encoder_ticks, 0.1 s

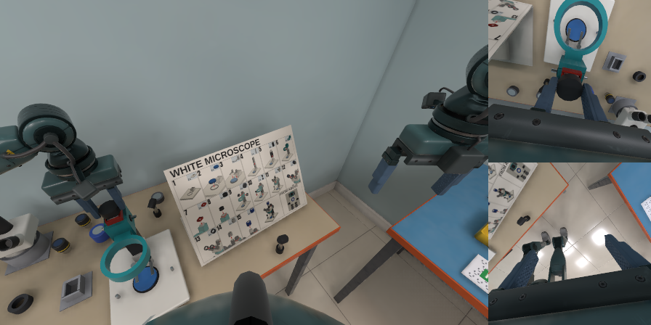R joints 85 69 -67 120 -81 107 -128, 369 -297 330, 0 1 -100, 0 -100 -1, 110. L joints 55 70 -51 121 -97 101 -103, 374 312 237, 0 0 -100, -51 86 0, 39. Torso joints 455. Base. Camera 113 2 610, 75 2 -66, 2 -100 0
3020,2836,1286,3418,1121,3261,594,110,2677,2841,1467,3427,947,3194,879,39,455,0,0,2048

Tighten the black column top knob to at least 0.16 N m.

3020,2835,1286,3418,1121,3261,594,110,2682,2842,1462,3426,948,3193,544,33,455,0,0,2048
